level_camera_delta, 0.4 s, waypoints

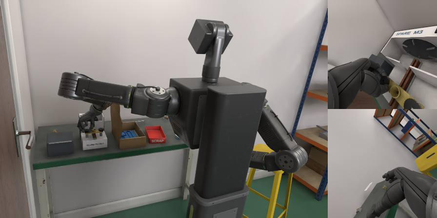R 334 563 1221, -64 -6 76, 77 -4 64, 81, tips 13 -10 103, 18 89 104, 3 90 105, -11 90 102, -24 88 86. L -354 555 1127, 2 100 0, 100 -2 4, 16, tips 11 -26 104, 20 -55 105, 5 -55 104, -8 -35 47, -18 -35 42. Base. Camera 653, 3 34 94, 100 -8 0

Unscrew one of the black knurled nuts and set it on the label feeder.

R501501502500500500500i500500500r500500500 L498499501500464502485t506475490i498514496m499513495r499499500l500500500 B500500500
